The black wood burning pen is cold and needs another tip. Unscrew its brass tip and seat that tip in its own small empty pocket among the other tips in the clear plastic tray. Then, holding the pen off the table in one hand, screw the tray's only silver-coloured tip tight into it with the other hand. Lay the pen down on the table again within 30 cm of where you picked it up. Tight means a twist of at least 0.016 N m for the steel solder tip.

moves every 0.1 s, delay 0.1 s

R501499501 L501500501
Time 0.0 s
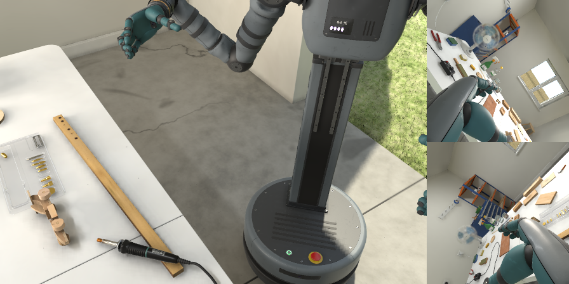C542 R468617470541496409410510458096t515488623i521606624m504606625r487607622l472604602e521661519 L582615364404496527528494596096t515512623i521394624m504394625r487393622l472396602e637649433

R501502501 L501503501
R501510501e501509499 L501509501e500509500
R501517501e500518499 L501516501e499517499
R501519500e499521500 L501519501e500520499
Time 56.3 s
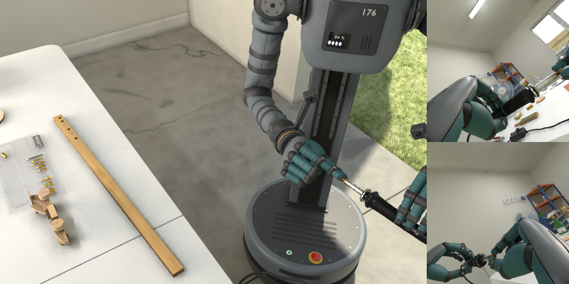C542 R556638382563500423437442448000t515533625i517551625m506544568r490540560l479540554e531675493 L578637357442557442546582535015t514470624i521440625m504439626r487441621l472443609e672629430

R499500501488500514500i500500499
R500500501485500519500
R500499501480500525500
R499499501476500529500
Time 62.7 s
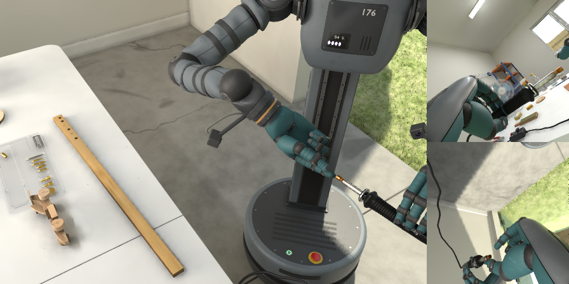C542 R552639386562501422556569546010t515529625i515565626m507543574r491540566l479539560e487641470 L578637357442557442546582535015t515470624i521439625m504440625r487441621l472443609e672629430

R502500502533499459500
R501499502532500459500
R501499502532501460500
R501499502533500460500
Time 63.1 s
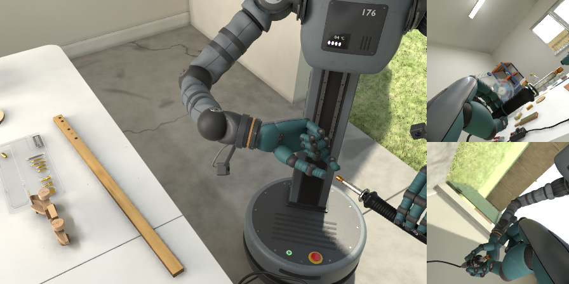C542 R552639386563501422578505563010t515529625i515565626m507543574r491540566l479539560e491647470 L578637357442557442546582535015t515470624i521439625m504440625r487441621l472443609e672629430

R500499501533500459500e522526507
R500500501532501459500
R501500501532501460500
R501499502532500460500
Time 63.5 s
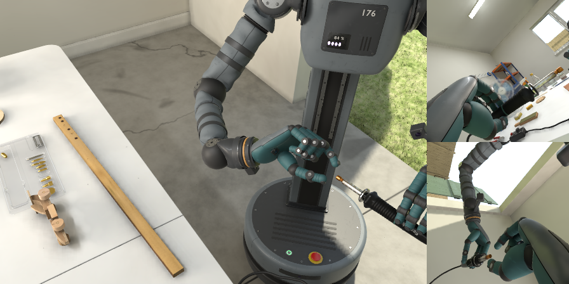C542 R552639386563501422557431545010t515529625i515565626m507543574r491540566l479539560e500658474 L578637357442557442546582535015t515470624i521439625m504440625r487441621l472443609e672629430

R500499502532500460500
R500499501532501460500
R500499501533501460500
R500499501533500459500
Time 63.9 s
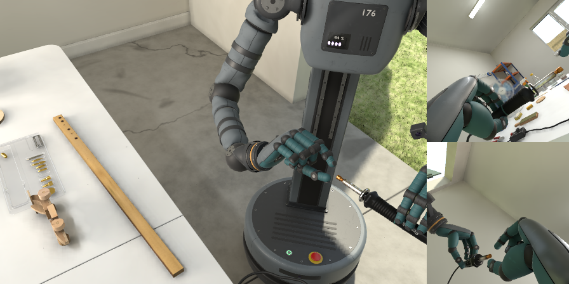C542 R552639386563501423494400494010t515529625i515565626m507543574r491540566l479539560e512670487 L578637357442557442546582535015t515470624i521439625m504440625r487441621l472443609e672629430

R500500501532501459500
R500500501532501460500
R500500501531500463500
R500500501519500478500
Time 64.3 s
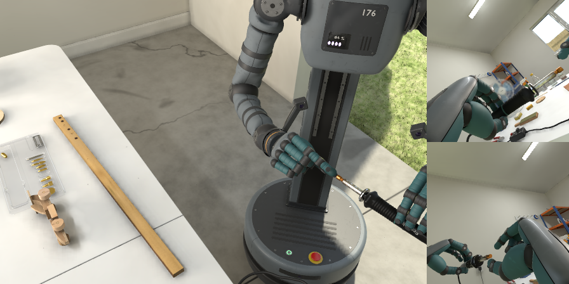C542 R553638387564500423441436451010t515529625i515565626m507543574r491540566l479539560e526675497 L578637357442557442546582535015t515470624i521439625m504440625r487441621l472443609e672629430

R500501501506501493500
hold
R499500501500500501500
hold
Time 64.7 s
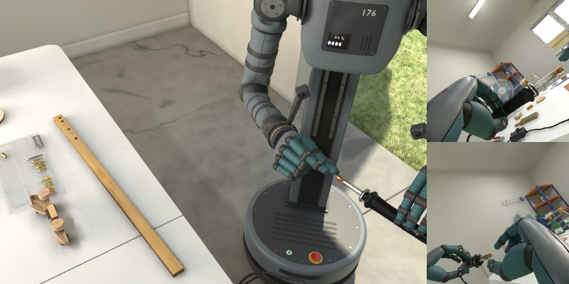C542 R553639387563500422436443448010t515529625i515565626m507543574r491540566l479539560e530675498 L578637357442557442546582535015t515470624i521439625m504440625r487441621l472443609e672629430

hold
R503499496
R506499491500499500500
R507500490
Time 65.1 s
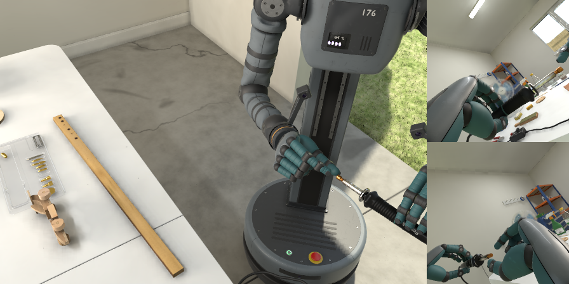C542 R554639385563501423437443448010t515529625i515565626m507543574r491540566l479539560e529675497 L578637357442557442546582535015t515470624i521439625m504440625r487441621l472443609e672629430

R506500493
R504499497
hold
hold
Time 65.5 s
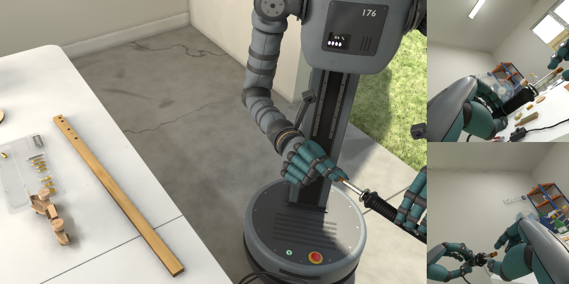C542 R556639382564501423437443447010t515529625i515565626m507543574r491540566l479539560e531675493 L578637357442557442546582535015t515470624i521439625m504440625r487441621l472443609e672629430

Rt500503500i501496500
Rt500506500i501494500
hold
Rt499505500i500494500
Rt499505500i500494500
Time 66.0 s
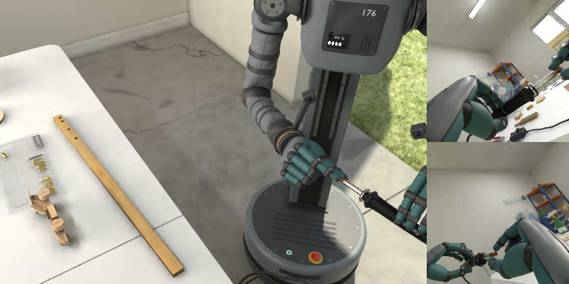C542 R556639382564501423437443447003t515534625i516560626m507544574r491540566l479539560e531675493 L578637357442557442546582535015t515470624i521439625m504440625r487441621l472443609e672629430

Rt500505500i501494500
Rt500502500i500497500
Rt501505498i501494498m500500499r499500499l500501499
Rt501510496i501490496m500500497r500500497l501500497
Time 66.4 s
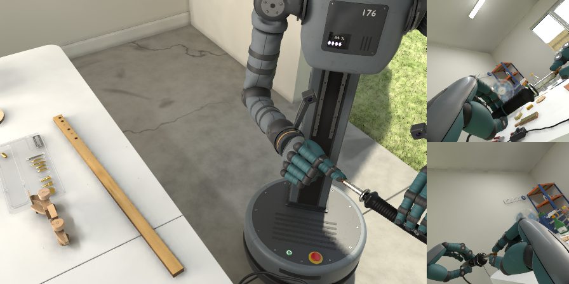C542 R556639382564501423437443447000t515536625i516556626m507544574r490540566l478539560e531675493 L578637357442557442546582535015t515470624i521439625m504440625r487441621l472443609e672629430

hold
Rt501511497i502490497m500500497r500500497l501501497
Rm500500497r500500497l501501497
Rm500500497
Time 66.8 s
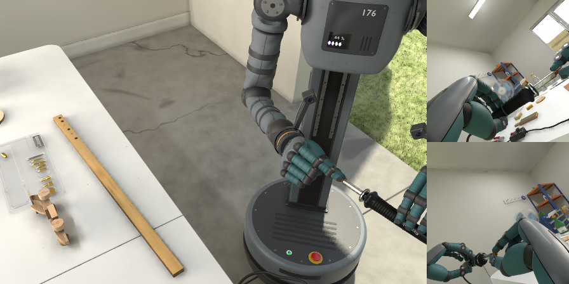C542 R556639382564501423437443447000t515538625i516555626m507544570r490540562l479540556e531675493 L578637357442557442546582535015t515470624i521439625m504440625r487441621l472443609e672629430

Rt501510497m500500497r500500497l500500498
hold
R499500501499500501500i501489496m500500497r500500497l500500498
R499500501496500504500
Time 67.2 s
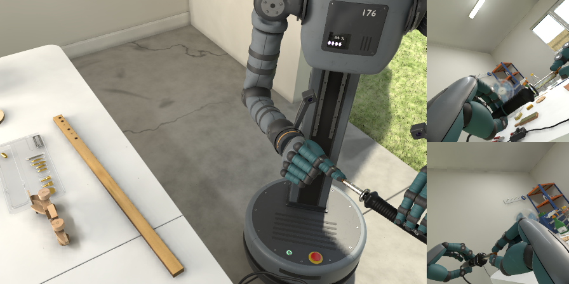C542 R556639382564501423438442448000t515538625i516555626m507544567r491540559l479540554e531675493 L578637357442557442546582535015t515470624i521439625m504440625r487441621l472443609e672629430

R499500502493500509500m500500497r500501498l500501498
R499499502488500514500
R499499501484500519500
R499500501480500524500m500501498r499501499l500501499
